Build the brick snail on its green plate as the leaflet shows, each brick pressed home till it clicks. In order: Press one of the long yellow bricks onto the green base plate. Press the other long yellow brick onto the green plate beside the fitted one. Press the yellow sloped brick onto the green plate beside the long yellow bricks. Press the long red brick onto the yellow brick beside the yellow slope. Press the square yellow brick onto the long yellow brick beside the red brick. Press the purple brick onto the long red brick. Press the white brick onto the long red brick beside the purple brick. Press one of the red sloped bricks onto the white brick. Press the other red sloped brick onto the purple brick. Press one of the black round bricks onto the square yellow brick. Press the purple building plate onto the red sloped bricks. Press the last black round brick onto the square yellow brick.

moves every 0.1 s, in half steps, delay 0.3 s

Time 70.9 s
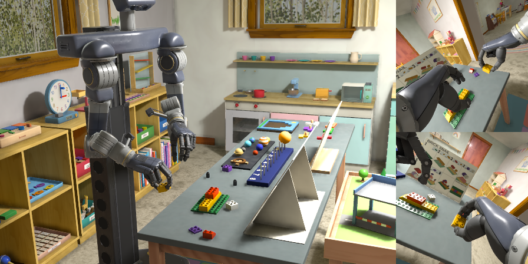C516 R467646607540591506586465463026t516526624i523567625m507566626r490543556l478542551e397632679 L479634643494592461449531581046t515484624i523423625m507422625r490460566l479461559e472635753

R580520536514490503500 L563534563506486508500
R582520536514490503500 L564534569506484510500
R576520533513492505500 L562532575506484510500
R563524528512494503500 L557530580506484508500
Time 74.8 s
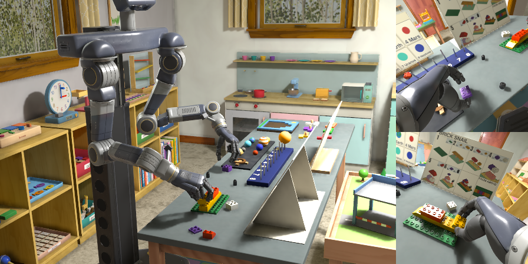C516 R499663621532590531592478467026t514526624i523567625m506567625r490543556l478542551e405634667 L526664724483594470418503557046t515484624i523422625m507422625r490460566l479461559e439628751

R503500503499500504500 L500524500t500498501i500503501m500503501
R505500505495500513500t502520494 L498516501t500497500i500510500m500510500
R509500506488500524500t503524493i499489497m499487495 L498508501t500495500i500506500m500507500
R509502506487500530500t504536485i498483494m499481492 L500504502t500495500i500506500m500505500
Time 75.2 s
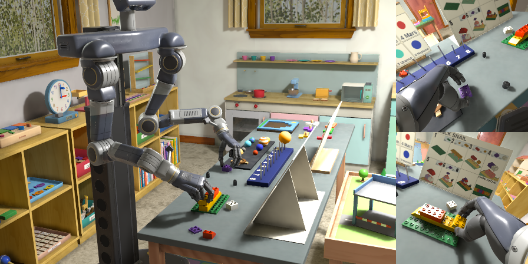C516 R500665622533590530591479465026t514526624i523567625m506567625r490543556l478542551e405634668 L527670723482594471418502557039t515479624i523425625m506425625r490460566l479461559e440628751

R507502504487500530500t505539483i498481493m499480491 Lt500501500i500501500m500501500
R503508503491500519500t505540482i498480493m499478490 Lt501486496i499508498m500508497r500500498l500500499
R500514502 L498500501t502471490i498515495m499514494r500500497l500500497
R498518501 Lt503465486i498518494m499516493r500500497
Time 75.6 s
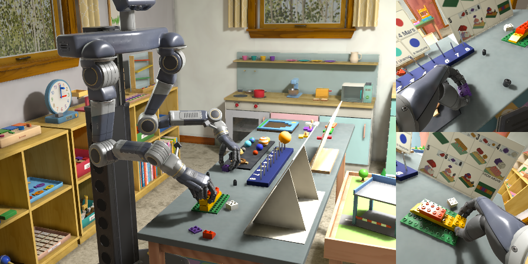C516 R501665622518595524594491466026t515526624i523567625m506566625r490543556l478542551e408635665 L527672723482594471418502557030t515476625i523431626m506432625r490460567l479461559e440628751

R498520501 Lt503468487i498517494r500500497l501500497
Lt503468488m499516494r500500497
Lt503470489i498517495r500500497l501499498
Lt502472490i499515495m500514494r500500497l500500498
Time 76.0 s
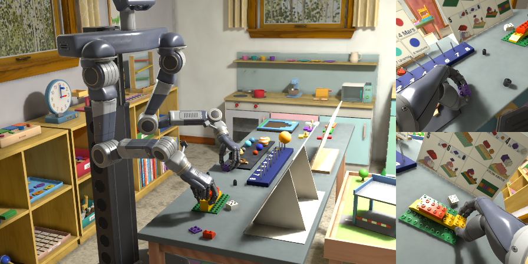C516 R501666623510597520594497466025t515526624i524566625m505566625r490543556l478542551e410635663 L527672724482594471418502557026t515474624i523433625m506433625r490460564l479460557e440628751

Lt502476492i499513496m500512495r500500497l500500498
Lt501479494i499511497m500510496l500500498
Lt501482495i499510498m500509497r500499498l500499498
Lt501484496i499509498
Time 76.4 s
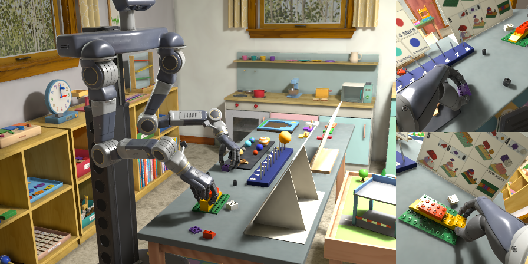C516 R501666623511597520594497466025t515526624i524566625m505566625r490543556l478542551e410635663 L527672724482594471418502557026t515474624i523433625m506434625r490460560l479460554e440628751

Lt501485496i499508498m500507498r499499499l500499499
L502500499r499499499l500499499
L503500497t501482495m499508497
Lt501481495i499510498m499509497r500499499
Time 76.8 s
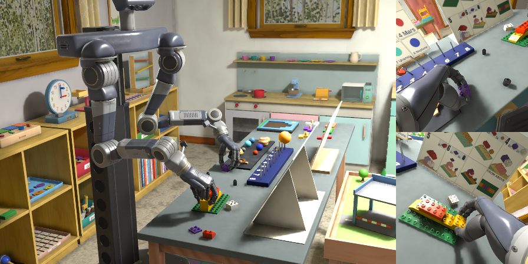C516 R501666623511597520594497466025t515526624i524566625m505566625r490543556l478542551e410635663 L527672724482594471418502557027t515475624i524434625m507434625r491459558l479459552e440628751

Lt502480494i499510497m499510496r500499499
Lr500498499
hold
Rt502522493i498490497m500489496 L500496498500498500500
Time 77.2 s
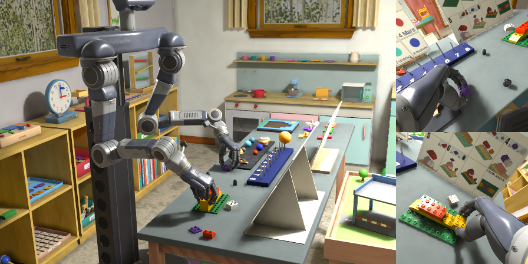C516 R501666623511597520594497466025t515526624i524566625m505566625r490543556l478542551e410635663 L527672724482594471418502557026t515475624i524434626m506433625r490458556l478458551e440628751

R498512501t500501500i500499500m500499500 L501488496t502479494i499511497
R496508501t500499500i500502500m500501500 L497478485498498500500t502478494m500510496
R496506501t500498500i500503500m500503500 L493468468496498499500
R496502501t500497500i500504500m500504500 L486464447496496499500
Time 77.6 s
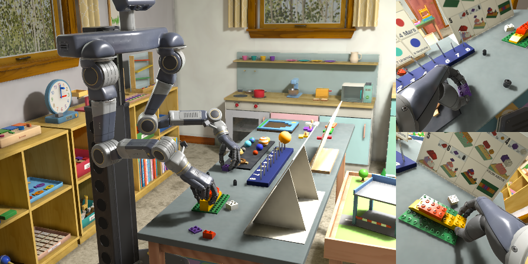C516 R501666623511597520594497466026t515525624i524566625m505566625r490543556l478542551e410635663 L527672723482594471417502556026t515475624i524434625m506434625r490457556l478458551e440628751

R498496501t500493500i500507500m500508500r500499502l500499501 L480466429494492499500
R498490501t500492500i500508500m500508500r500500504l501497503 L477468416490490498500e475484527
R498484500t500495500i500505500m501506500r500499504l501498505 L476472412490490498500t502480494i498510497m499510497
R500474492499504496500r500497504l500499503 L476476410490490498500
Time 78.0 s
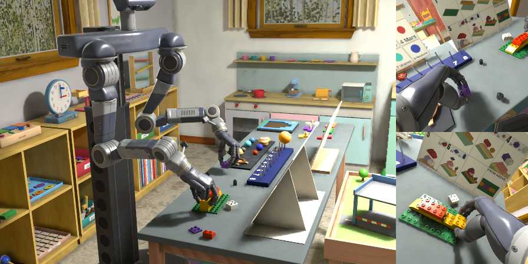C516 R501667622510597520594498466032t515523624i524570625m505569625r490543556l478542551e410635663 L526666716483593468416504555026t515475624i524434625m507434625r490457556l478458551e438627752

R503464480498510493500r500497504l500500502 L479478408491490496500
R504460468496516491500r500499505l500501503 L477480408491490496500
R507464454497524487500 L475482408490490498500
R509468445496528485500r500500502l500500503 L475482408490492498500
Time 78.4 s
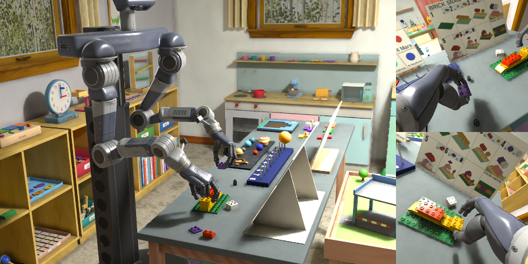C516 R501662621512597520593496464047t514516624i524577625m506578625r490541561l478539555e411635663 L521659694488591460412509547026t515475624i523434625m506434625r490457556l478458551e434625757

R508474440493530486500r500500501 L477484408491492496500
R511476439493530488500 L478488410491492496500e509508473
R511478437495530488500l501500501 L477492416491492496500
R511478439495530488500 L479494425491494496500
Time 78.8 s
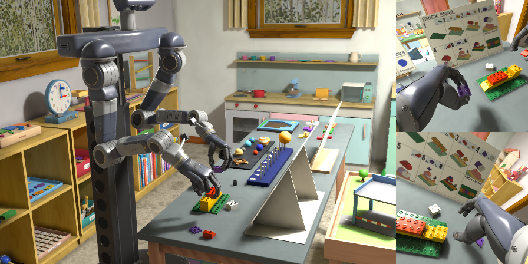C516 R504655610525596513584486448047t515516624i524577625m506578625r490540565l478539559e412635663 L516655673493588454410514540026t515475624i523434625m506434625r490457556l478458551e435625757

R510478443494530490500 L481500434492496498500
R510478451494526492500 L486508449494496499500
R510478459493522494500 L490514465e506502483
R508480467495518497500 L493516478496498499500e510504494
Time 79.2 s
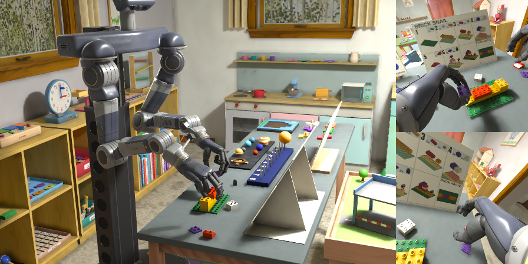C516 R507650595535594502568476431047t515516624i524577625m506578625r490540566l479539560e415634661 L511654654498586448408519534026t515475624i523434625m506434625r490457556l478458551e437627750

R505484472497514497500 L496514491
R502488482497512497500 L496510499
R500492490 L497508503
R501496496499504498500
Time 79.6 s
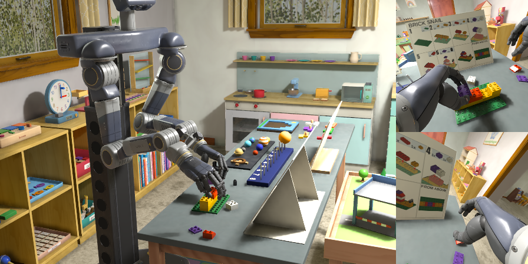C516 R509646586538592493555471422047t515516624i524577625m506578625r490540566l479539560e420634659 L510657647500584446407520532026t515475624i523434625m506434625r490457556l478458551e439628746

L500502502
R500498502500500500500
hold
L500498502
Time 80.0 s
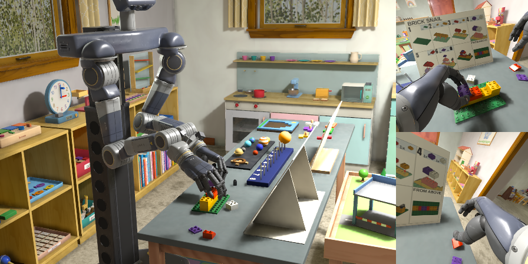C516 R509644583539592490550469419047t515516624i524577625m506578625r490540566l479539560e421634658 L509658647500584446407520532026t515475624i523434625m506434625r490457556l478458551e439628747

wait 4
L499498504
L497498505
hold
hold
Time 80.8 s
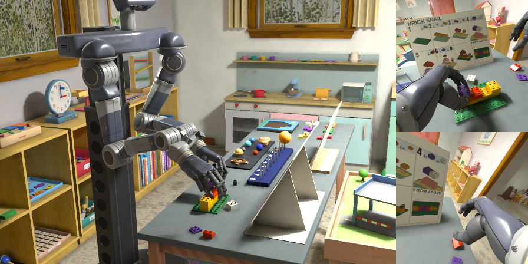C516 R509644583539592490551470419047t515516624i524577625m506578625r490540566l479539560e421634658 L509658647500584446407520532026t515475624i523434625m506434625r490457556l478458551e439628747

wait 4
L500504502500502498500
L500508502
L500506500500502498500
L500502498t501481494
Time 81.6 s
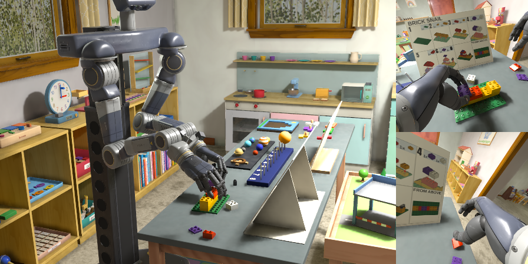C516 R509644583539592490551470419047t515516624i524577625m506578625r490540566l479539560e421634658 L509658647500584446407520532026t515475624i523434625m506434625r490457556l478458551e438627747

L500500498
L503500497501500502500
L504500493513500507500
L504502493524500512500t502475492i499512496m500512495
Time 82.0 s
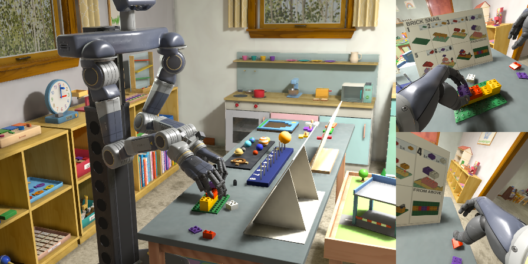C516 R509644583539592490551470419047t515516624i524577625m506578625r490540566l479539560e421634658 L509660647500584446408522533026t515475624i523434625m506434625r490457556l478458551e439628747

L503504495530500513500t504463485i498518494m500518492
L503504495530500513500t504461483i498520493m499519491
L501506496519500509500t504460483i497521493m499520491
L500512500
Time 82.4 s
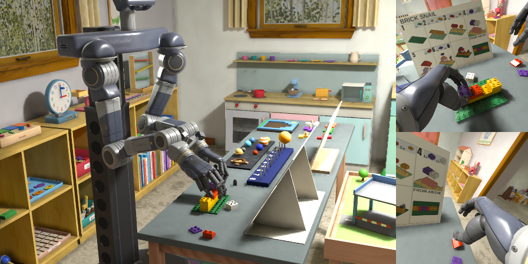C516 R509644583539592490551470419047t515516624i524577625m506578625r490540566l479539560e421634658 L510660645496589455407513535026t515475624i523434625m506434625r490457556l478458551e444630743

L500518502
L500520502
L498520501
hold
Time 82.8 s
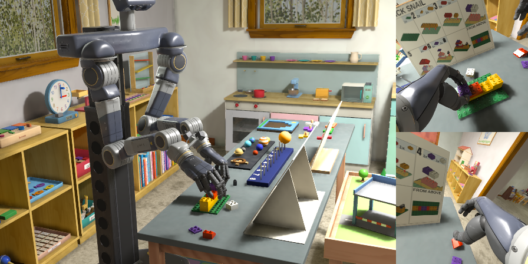C516 R509644583539592490551470419047t515516624i524577625m506578625r490540566l479539560e421634658 L510661645490594468407502536025t516475624i524435625m508434625r490457556l478458551e445628734

hold
L498516501t502468489i498516495m497515494
L498510501t501489498i499505499m499505499
L498508501t500501500i500499500m501500500
L498504501t500502500i500498500m501498500
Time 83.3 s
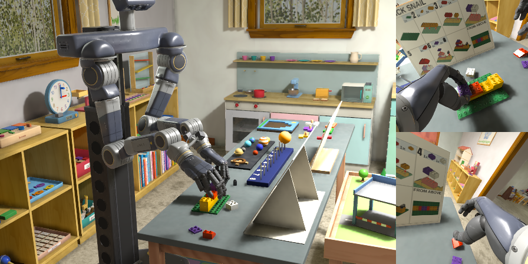C516 R509644583539592490551469419047t515516624i524577625m506578625r490540566l479539560e421634658 L510662645490594467407503536025t516475624i524435625m509435625r490457556l478458551e445629734

R502502509 L498502501t500503500i500497500m501497500
R504506519502500500500 L498498501t500503500i500496500m500496500
R508512537508498502500 L499488504499500498500t499508500i499491500m499490500r500502504l500501504
R514518553510498502500 L500478510499500496500t499506500m498492500r500501503l500501503
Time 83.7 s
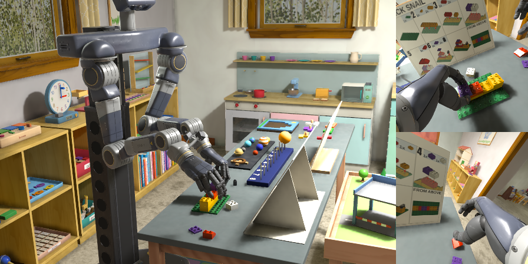C516 R509644583539592490551470419047t515516624i524577625m506578625r490540566l479539560e421634658 L511662645490594468407502536029t517477624i524433626m509433625r490457556l478458551e445629734

R520522569512500503500 L507468531498500489500r500502506l501502506e516512535
R526526580516498504500 L517462549497502485500t499500500r500501504l500501503e530520563
R527526585516498504500 L528462564498502483500m499500500r500500504l500500503e529516567
R525524582516500504500 L538462571498500481500r500500502l500500502e495502548
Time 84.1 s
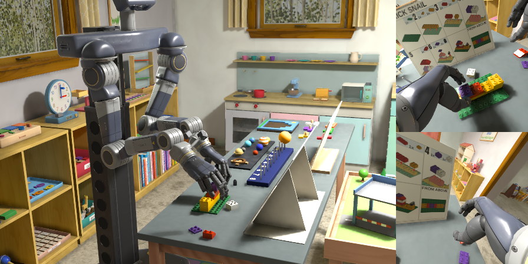C516 R511647590538592494552474418047t515516624i524577625m506578625r490540566l479539560e420634659 L510660646491594468407504536044t516484624i524424626m508424625r490458559l478459553e444629734

R522522579516500504500 L546464575500500482500r500500502e467490525
R521524575516498502500 L553470581502502482500r500500502e464486514
R521526567514498501500 L560472582502500484500r500500502l501500501
R517526558512500503500 L563474581503500486500r500501501
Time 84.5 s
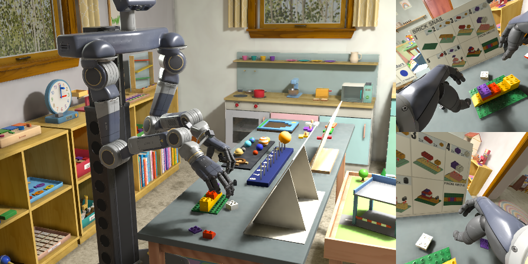C516 R517653609535593506553485416047t515516624i524577625m506578625r490540566l479539560e418634661 L517651659504594466408517536046t515484624i523423626m506423625r490459564l478460558e448631747

R514526545508500502500 L565476581505500487500r500501501
R509526531506498501500 L569476580505498489500
R502522517 L570478577506498491500
R501516506 L570480575506500491500
